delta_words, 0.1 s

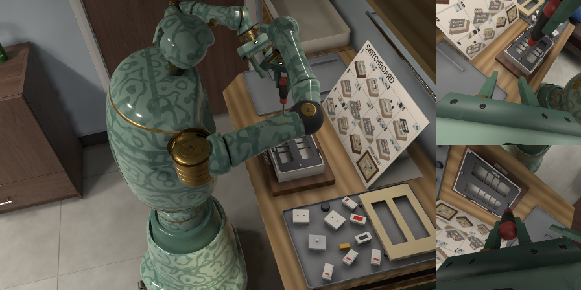R 104 983 1130, 0 100 0, -84 0 54, 28. L 62 1026 1261, 43 74 -51, -77 0 -64, 44. Base. Camera 1242, -8 74 67, 99 11 0

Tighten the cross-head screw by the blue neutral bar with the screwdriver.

R right 0 close 10 L right 0 B500500500
